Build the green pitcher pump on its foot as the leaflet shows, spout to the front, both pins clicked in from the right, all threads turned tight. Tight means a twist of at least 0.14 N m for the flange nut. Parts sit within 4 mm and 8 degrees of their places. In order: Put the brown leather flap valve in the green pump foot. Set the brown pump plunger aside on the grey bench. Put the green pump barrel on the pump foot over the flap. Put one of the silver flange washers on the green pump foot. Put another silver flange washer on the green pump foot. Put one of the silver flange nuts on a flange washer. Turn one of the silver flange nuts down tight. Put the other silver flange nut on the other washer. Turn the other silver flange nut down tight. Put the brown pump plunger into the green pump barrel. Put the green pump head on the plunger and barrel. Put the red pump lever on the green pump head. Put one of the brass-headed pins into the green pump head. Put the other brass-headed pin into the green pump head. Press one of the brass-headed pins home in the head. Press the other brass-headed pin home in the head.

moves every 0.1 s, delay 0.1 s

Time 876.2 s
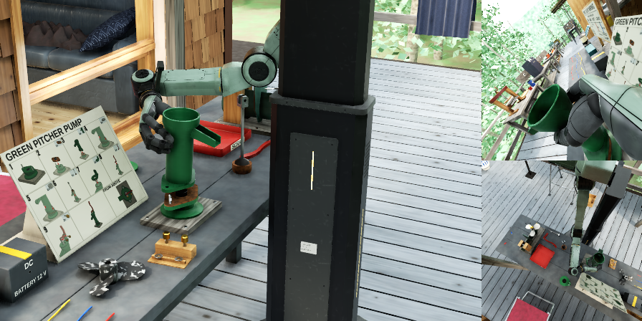C522 R463681740580529448443513419069t508517648i526608653m504603649r484606645e518649789

hold
R502498500
R504499499499500500500
R506500499
R506499499
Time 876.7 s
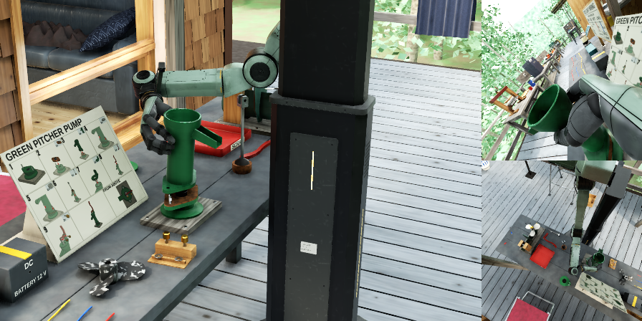C522 R464682740580529448443512419069t508517648i526608653m504603649r484606645e519650789

R504498500499501500500
hold
hold
hold
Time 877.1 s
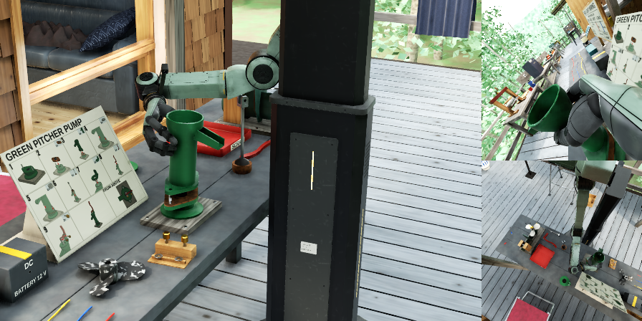C522 R466682739580529447442512419069t508517648i526608653m504603649r484606645e521651789

R500496500
hold
hold
hold
R500498501
